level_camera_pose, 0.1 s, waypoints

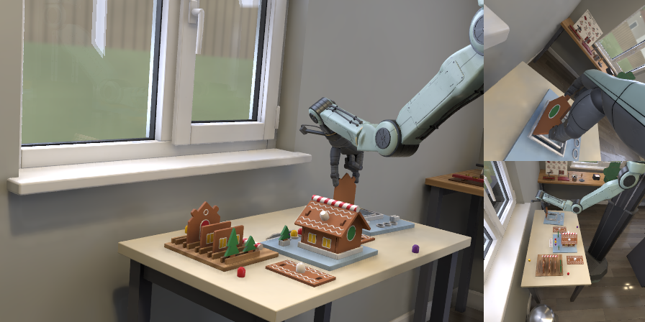R 381 376 2035, 14 98 -12, 75 -3 66, 58, tips 20 4 149, 20 107 150, 8 54 76, -14 52 67. Base. Camera 501, 1 17 99, 100 -8 0
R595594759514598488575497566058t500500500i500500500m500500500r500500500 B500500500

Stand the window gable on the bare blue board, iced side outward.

R595595759514598489575497566042t500511500i500491501m500500501 B500500499
